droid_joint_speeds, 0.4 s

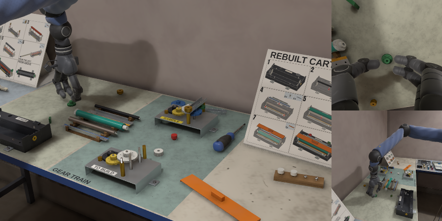R joints 100 -9 -115 86 -64 12 94, 676 275 29, 0 -1 -100, -2 100 -1, 32, tips 0 -28 159, 15 26 160, -15 26 160. Torso joints 697. Base. Camera 30 -1209 727, 53 73 -44, 80 -60 -4

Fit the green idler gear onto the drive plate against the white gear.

[-0.05, -0.02, -0.06, -0.03, 0.06, -0.03, 0.00, 0.79, 0.000, 0.000, 0.000, 0.000, 0.000, 0.000, 0.000, 0.000, 0.000, 0.000, 0.000, 0.000, 0.000]
